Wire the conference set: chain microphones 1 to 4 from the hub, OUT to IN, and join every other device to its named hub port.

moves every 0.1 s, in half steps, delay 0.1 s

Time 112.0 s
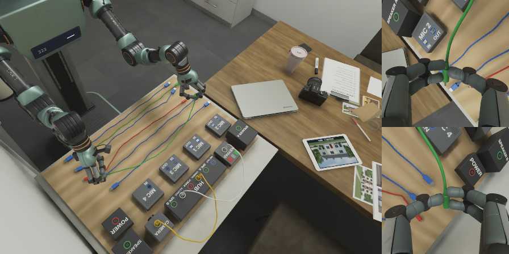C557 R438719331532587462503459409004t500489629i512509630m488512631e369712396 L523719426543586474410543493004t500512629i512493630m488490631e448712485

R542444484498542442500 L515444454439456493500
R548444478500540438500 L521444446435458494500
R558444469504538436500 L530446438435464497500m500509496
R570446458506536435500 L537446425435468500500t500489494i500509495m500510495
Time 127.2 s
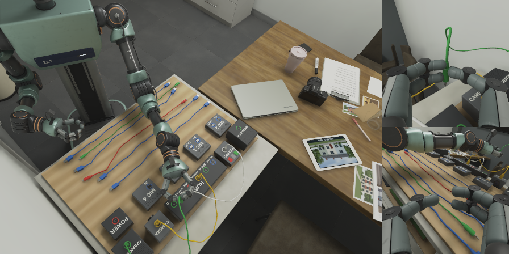C557 R405731385599516497502467406017t500482629i512517630m488516630e320744458 L507710308525494403405517474003t500512630i512493631m488491631e461723436

L489528511471458512500
L485524511479456515500t500489493i500509495m500510494
L485522511490462515500t500488492i500510494m500511494
L490522509499468514500t500490494i500509495m500509495
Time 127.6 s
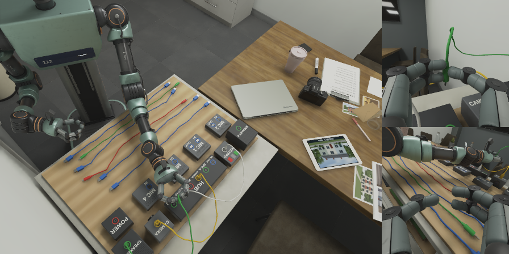C557 R405731385599516497502467406017t500482629i512517630m488516630e320744458 L506715310550483415414504449003t500512630i512493631m488491631e450726435

L490522509502470516500i500508495
L490526509508470518500
L487538510516472519500
L488548508523478518500
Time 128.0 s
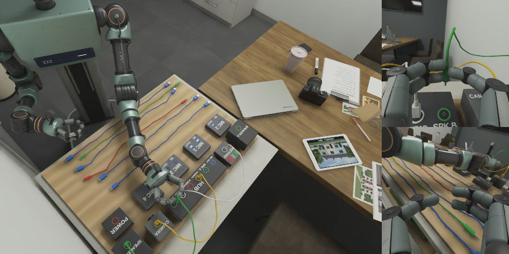C557 R405731385599516497502467406017t500482629i512517630m488516630e320744458 L505721312568492427427497432003t500512630i512493631m488491631e443724431

L491548507526486517500
L496538505519494512500
L499516504510498506500
L499502502
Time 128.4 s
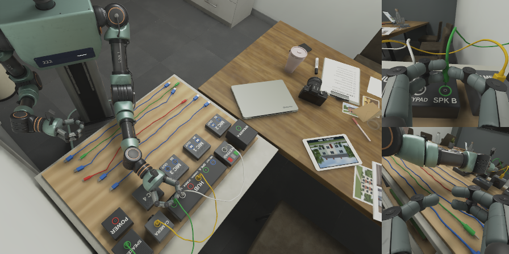C557 R405731385599516497502467406017t500482629i512517630m488516630e320744458 L503731313574510434433500425003t500512630i512493631m488491631e439722429

hold
hold
hold
hold
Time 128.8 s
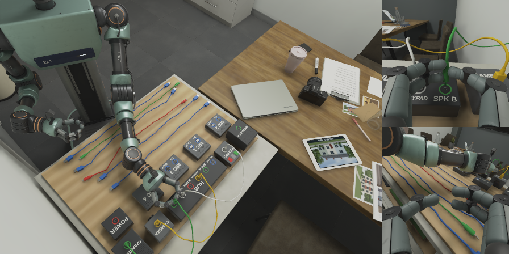C557 R405731385599516497502467406017t500482629i512517630m488516630e320744458 L503731313574511434433501425003t500512630i512493631m488491631e439722429

hold
hold
L501502503498500499500t500488493i500510494m500510494
L501506503t500486491i500511493m500512493
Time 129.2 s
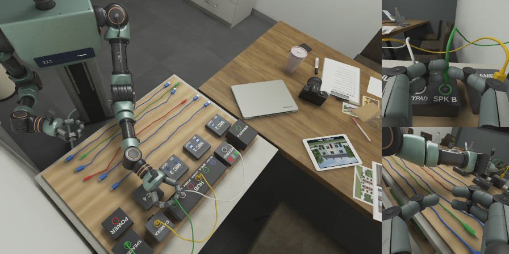C557 R405731385599516497502467406017t500482629i512517630m488516630e320744458 L503731313574510434433500425003t500512630i512493631m488491631e439722429

L501508503498500499500i500512493
L499506502
L499506502
L499506502
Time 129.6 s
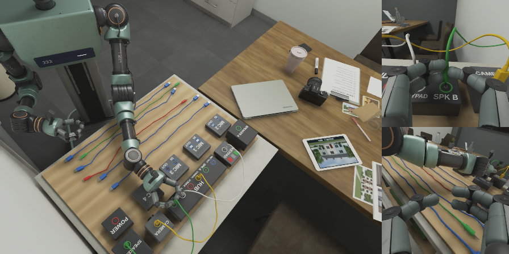C557 R405731385599516497502467406017t500482629i512517630m488516630e320744458 L503733313574509434434500425003t500512630i512493631m488491631e440722429

L499508502
L499508502
Lt500485490i500512492m500513492
L501504503t500483488i500514491m500515491
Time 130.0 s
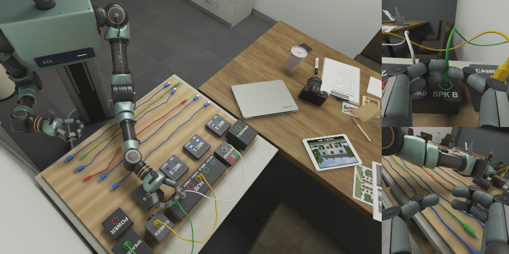C557 R404731385599516497502467406017t500482629i512517630m488516630e320744458 L503734313574509434433500425003t500512630i512493631m488491631e440722428

Lt500482487i500515490m500516490
Lt500481486i500516489m500517489
hold
L501512503499500497500
L500520504498500495500
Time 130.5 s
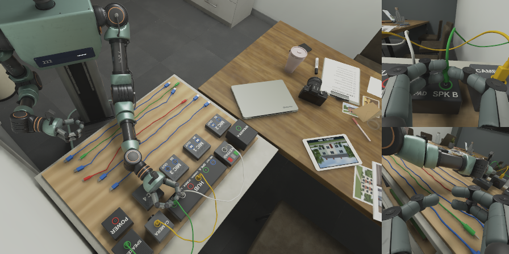C557 R404731385599516497502467406017t500482629i512517630m488516630e320744458 L503734313574509434433500425003t500512630i512493631m488491631e440722428

L499526504501500498500
L499530504504500501500
L498536506505502504500
L498538506505502504500
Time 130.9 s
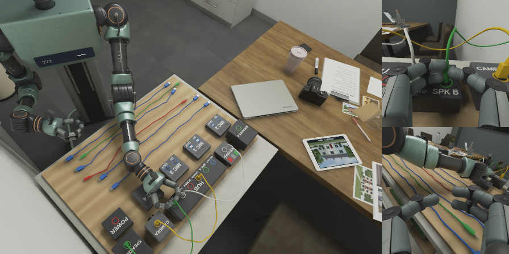C557 R404731385599515497502467406017t500482629i512517630m488516630e320744458 L503737313575507434434500425003t500512630i512494631m488491631e441721428

hold
L498536506505500504500
hold
hold
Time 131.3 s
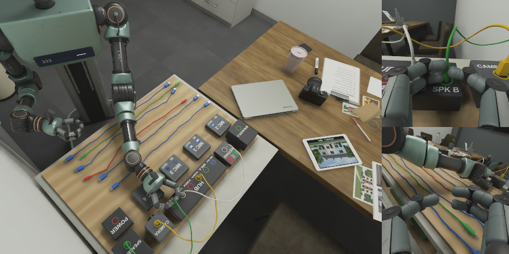C557 R404731385599515497502467406017t500482629i512517630m488516630e320744458 L503737313574508433433500426003t500512630i512494631m488491631e441721428

L499526504504500501500
L500518504502500501500
L501510503501500498500
L501504503499500497500i500515490m500516489
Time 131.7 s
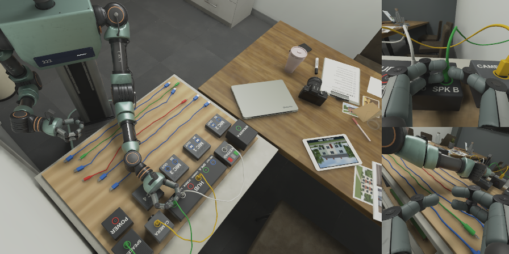C557 R404731385599515497502467406017t500482629i512517630m488516630e320744458 L503737313574508434433501426003t500512630i512494631m488491631e441721428

L501500503t500486490i500509493m500511492
Lt500497496i500499498m500501497
Lt500504499i500491500m500493499
Lt500506500i500490500m500492500
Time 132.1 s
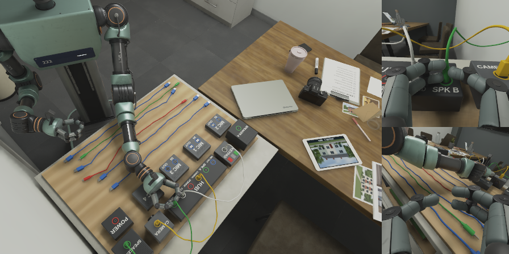C557 R404731385599516497502467406017t500482629i512517630m488516630e320744458 L503737313574507433433501426005t500513629i512492630m488490630e441721428

Lt500506501i500491501m500492501
L499496504t500503501i500496501m500494501
L496494509i500497501m500495501
L492490514t500499500
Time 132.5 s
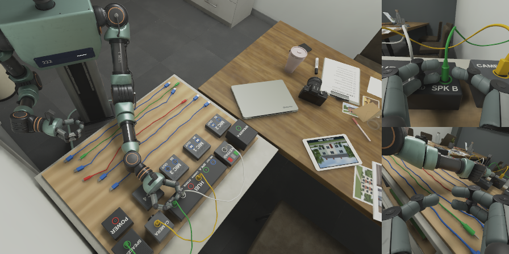C557 R404731385599516497502467406017t500482629i512517630m488516630e320744458 L503737313574507434433501425018t500518630i512483631m488484630e440722428

L484488517t500499500i500500499m500499501
L481482520497500497500i500501500m500501500
L487454532495502481500m500502500
L495424541491506462500
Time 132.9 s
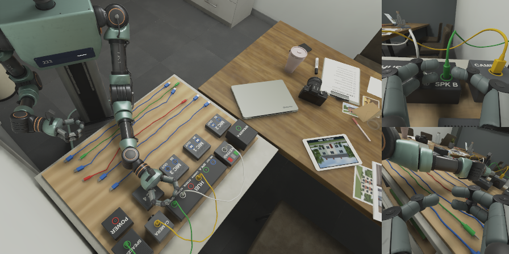C557 R405731385599516497502467406017t500482629i512517630m488516630e320744458 L500733317574503433433503426018t500518630i512483631m488482631e436727433

L489416543495516447500
L480424535503526439500
L481446527514532439500
L489462522521536442500
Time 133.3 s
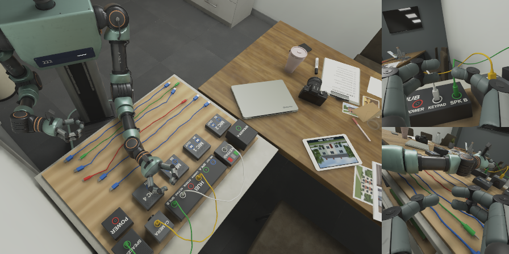C557 R405731385599516497502467406017t500482629i512517630m488516630e320744458 L496717324559478422429531437017t500518630i512484631m488483631e436735445

L499474519528540445500
L500476515531540448500
L499474513534540451500
L495474513538540453500
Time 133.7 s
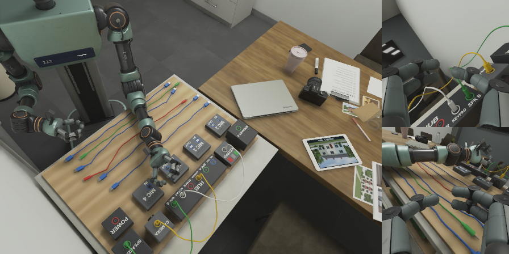C557 R405731385599516497502467406017t500482629i512517630m488516630e320744458 L496714326531479407432564463017t500518630i512484631m488483631e446738452

L497478514544538455500
L499482513547536458500
L499482513550532460500
L496480516554528461500
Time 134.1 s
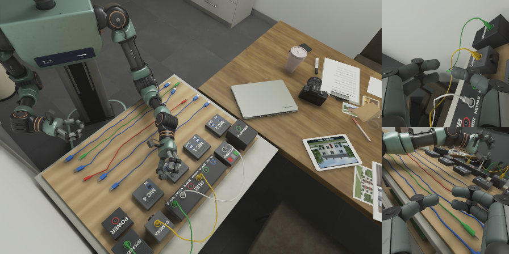C557 R405731385599516497502467406017t500482629i512517630m488516630e320744458 L495710328500510400455589508017t500518630i512484631m488483631e465733455

L494478519557520465500
L493476523561512466500
L490478530561498471500
L485478537562488475500
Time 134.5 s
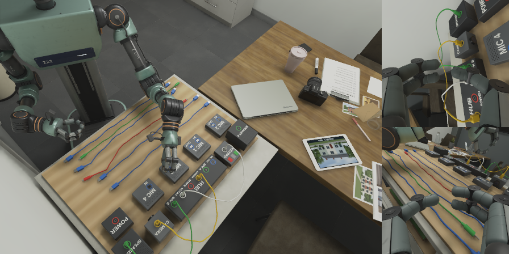C557 R405731385599516497502467406017t500482629i512517630m488516630e320744458 L494708332497544410476587544017t500518630i512484631m488483631e470726448

L484492539555478481500
L484504535546472486500
L485522526535470492500
L489528517526476495500
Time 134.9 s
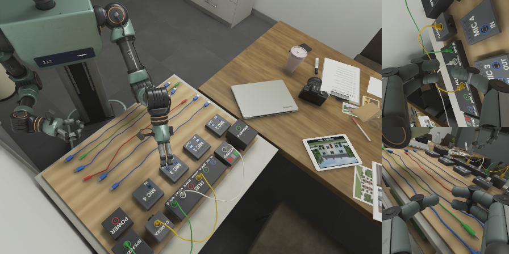C557 R405731385599516497502467406017t500482629i512517630m488516630e320744458 L492707340517572432477570568017t500518630i512484631m488483631e462720434

L494522509516486498500
hold
L499500502
hold
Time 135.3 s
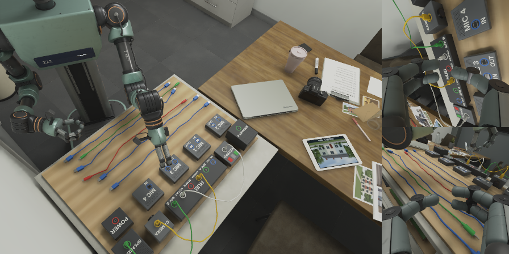C557 R405731385599516497502467406017t500482629i512517630m488516630e320744458 L491711341524577441471563572017t500518630i512484631m488483631e455719430

hold
hold
L497498501
hold
L497498501
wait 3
R499494502 L499494502
R499482502e501486498 L499482502e499484497
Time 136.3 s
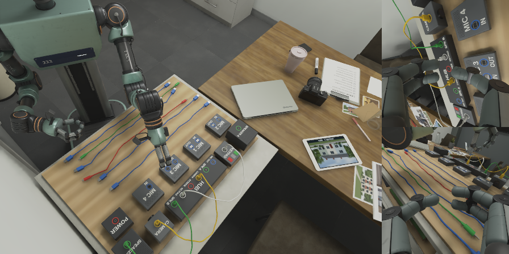C557 R405731385599516497502467406017t500482629i512517630m488516630e320744458 L491711341523577441471563572017t500518630i512484631m488483631e455720430

R500466500e501468498 L499464502e499466497
R499452502e501456496 L499450502e499452497
R499442502e502456494 L499440502e502448494
R499448502e501458496 L499448502e501452496
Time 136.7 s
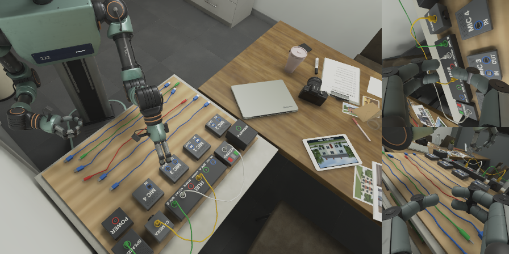C557 R405724385599516497502467406017t500482629i512517630m488516630e320739458 L491704341524577441471563572017t500518630i512484631m488483631e455714430

R500452500e501456496 L499452502e501454498
R499458502e500456500 L499458502e499456502
R499456502e500456500 L499456502e498456499
R499456502e500456500 L499456502e498456499
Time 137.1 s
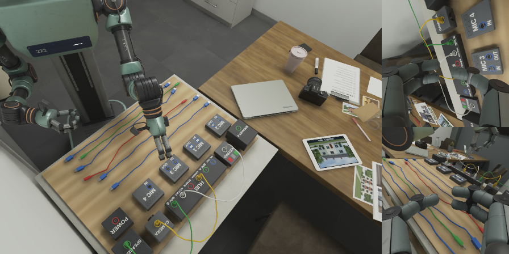C557 R405713385599516497502467406017t500482629i512517630m488516630e320728458 L491693341524577441471563572017t500518630i512484631m488483631e455702429

R499462502e498456499 L499464502e497460503
R499478502e497466501 L499478502e498472506
hold
hold
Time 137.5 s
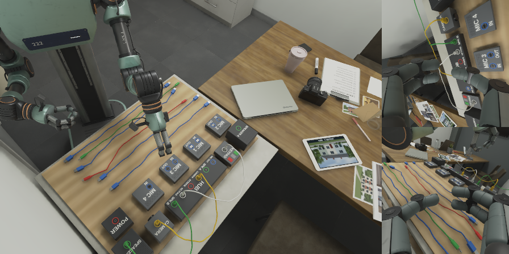C557 R405708385599516497502467406017t500482629i512517630m488516630e320721458 L491688341524577441471563572017t500518630i512484631m488483631e455697430

hold
hold
hold
B497501504
B488505516
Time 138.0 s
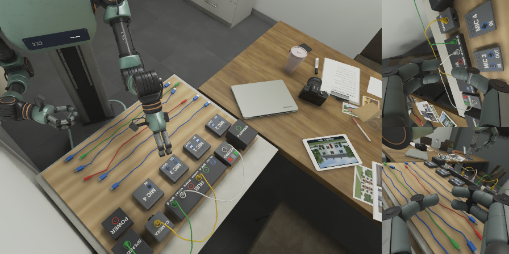C557 R405708385599516497502467406017t500482629i512517630m488516630e320721458 L491688341524577441471563572017t500518630i512484631m488483631e455696431

B476510532
B464515548
B455519560
R501496507 B447522570
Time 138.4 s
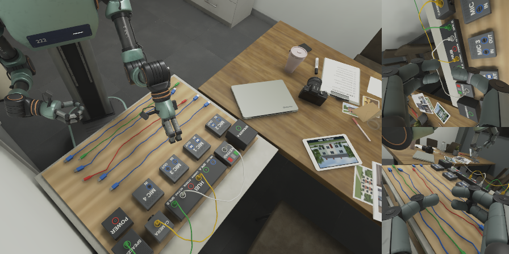C557 R414708399599515507512467406017t500482629i512517630m488516630e323721466 L504688365530577444464563569017t500518630i512484631m488483631e460697455

B444522573
B444521575
B446521573
B452519565
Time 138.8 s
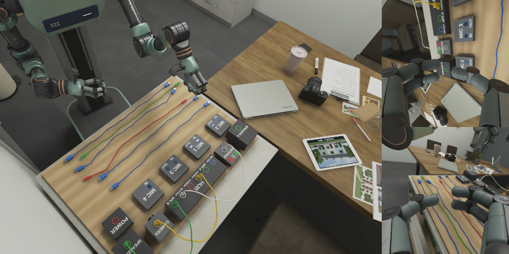C557 R429708435595516527531467411017t500482629i512517630m488516630e325721480 L524688420540577451451563560017t500518630i512484631m488483631e462697498

B459516555
B470512541
B482508526
hold
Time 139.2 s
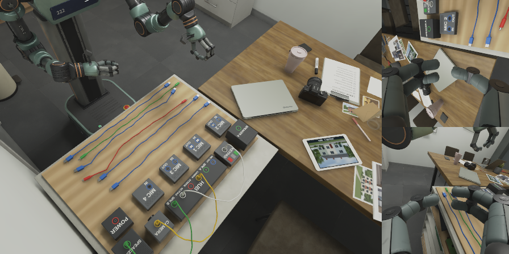C557 R434708459590516540543466416017t500482629i512517630m488516630e326721488 L530688458546577457443564552017t500518630i512484631m488483631e460696521

hold
hold
L497498500
hold
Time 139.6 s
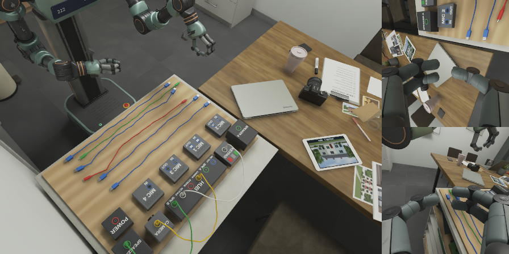C557 R435708461590516541544467417017t500482629i512517630m488516630e326721489 L531689460547578458442563552017t500518630i512484631m488483631e459696525

hold
hold
hold
hold
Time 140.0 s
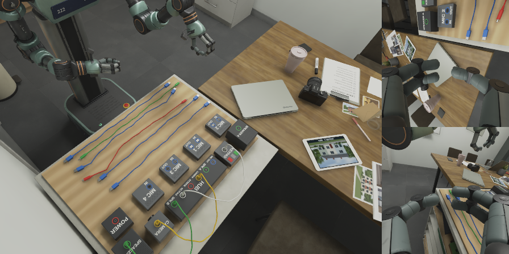C557 R434708462590516541544467417017t500482629i512517630m488516630e326721489 L531688462547577458442563551017t500518630i512484631m488483631e459697525

hold
R487504471481502503500t500498500i500501500m500502500 L487514506501500501500t500502500i500498500m500498500
R477512438463504509500 L474532510503500503500
R467520406445506514500 L462548512505500506500
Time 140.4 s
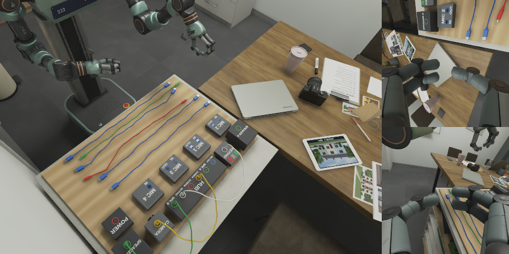C557 R434708460590518540544464418018t500482629i512517630m488516630e324721486 L530689462547578458442563552017t500518630i512483631m488483631e458697525

R465524392438506518500 L458552513505500509500
R461528382435506520500 L455560516506500510500
R460530377435506526500 L455566519509500513500
R460530377440506532500 L454570520513498515500
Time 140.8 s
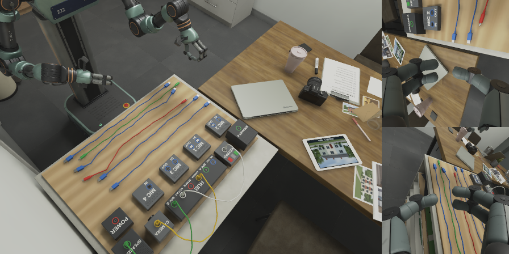C557 R426715434586545522549436440021t500480629i512518630m488518630e307714453 L521702465542582462438557554021t500519630i512482631m488482631e449705528

R462532373445506538500 L452570519515498516500
R461534372458508546500 L454574517519498518500
R463536375469512552500 L458572516520498520500
R465536376484518560500 L458574516524496521500
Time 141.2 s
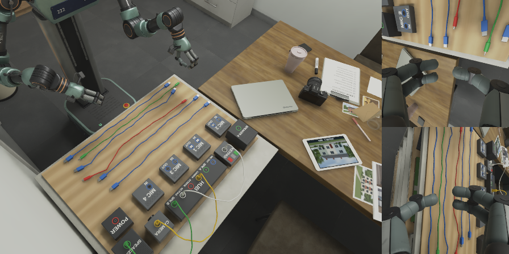C557 R419722411573568501563433460021t500480629i512518630m488518630e308709441 L512715468534589470432545558021t500519630i512482631m488482631e443708528

R467536382498524564500 L459572515527496521500
R471538389509528564500 L465566512529498520500
R473540395513532563500 L471562510530500519500
R476544407512532559500 L478554509527500516500
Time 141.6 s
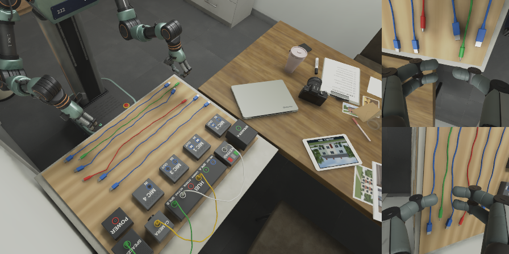C557 R411730385537592489579462452021t500480629i512518630m488518630e330710432 L504731471520597488426523563021t500519630i512482631m488482631e439709526

R480546421507528553500 L483546508525500513500
R486546445500520543500 L488536505519502510500
R492540467497512532500 L494528503515502508500
R496524490498506518500 L497514503
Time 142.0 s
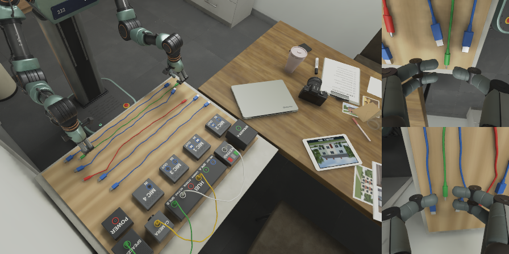C557 R406741367497600491576496435021t500480629i512518630m488518630e355704427 L500742472510599507425503566021t500519630i512482631m488482631e440706521

L497504503504500502500
R501498504499500501500
hold
hold
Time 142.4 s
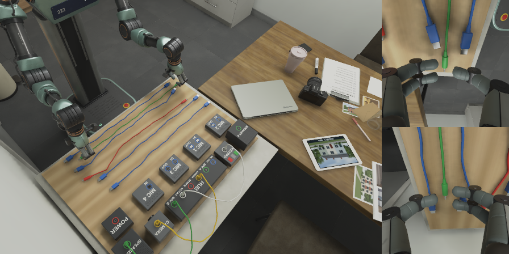C557 R405743366491599490575500434021t500480629i512518630m488518630e357704428 L500743472508599510425500566021t500519630i512482631m488482631e440705521

hold
hold
R500498503 L501498504
hold
L501498504
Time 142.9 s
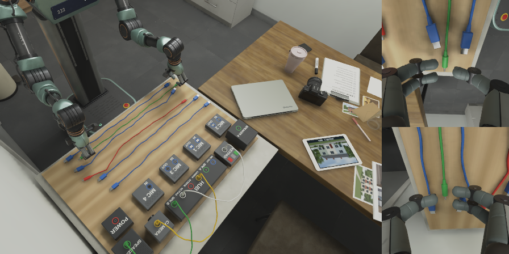C557 R405743366491599490575500434021t500480629i512518630m488518630e357704428 L500743472509599510425500566021t500519630i512482631m488482631e440705521

R500498503
hold
hold
R499520501 L503522503497502500500
R497540500500502500500 L505544503
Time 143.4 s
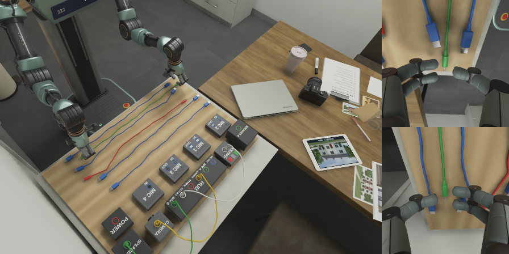C557 R406743366491599490575500434021t500480629i512518630m488518630e357704428 L500743473508599510425500566021t500519630i512482631m488482631e440705521

R497534503 L504548504500502500500
R499514501 L500532503
R499508501 L495516497
R499512501t500503500i500498500m500497500 L491504492t500499500
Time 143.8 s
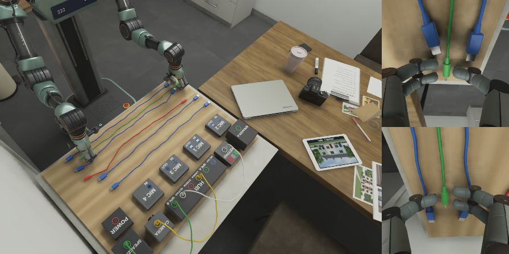C557 R405749366491599490574500433021t500480629i512518630m488518630e357705429 L501751473509599510426500567021t500519630i512482631m488482631e440706523

R500512503t500504498i500498499m500498499 L492500494t500496498i500503499m500503499
R500510503t500504500i500497500m500497500 L497500500t500492496i500506497m500506497
R500506503t500504500i500496500m500495500 L500502503t500490495i500508496m500509496
Rt500503501i500496501 Lt500490495i500509496m500509496
